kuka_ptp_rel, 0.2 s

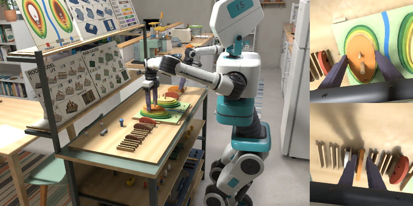R joints 105 77 -101 123 84 -82 -130, 427 -342 931, 25 -2 -97, 6 100 0, 26. L joints 113 16 -114 80 -65 78 -131, 508 71 946, 0 0 -100, -14 -99 0, 72. Torso joints 326. Base. Camera 8 1482 1574, 30 -88 -38, -95 -31 -4

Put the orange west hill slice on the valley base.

R: GRIP(0.0)
L: PTP_REL {A1 0.03, A2 0.01, A3 0.00, A4 0.06, A5 0.00, A6 -0.01, A7 0.04}
L: GRIP(84.4)
